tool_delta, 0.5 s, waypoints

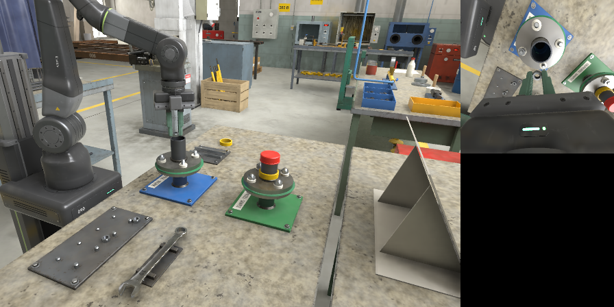R -155 312 870, -1 100 0, 96 1 28, 18. Base. Camera 523, 1 40 92, 100 -3 0

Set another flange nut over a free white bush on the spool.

R545564529500500432482 B500500500
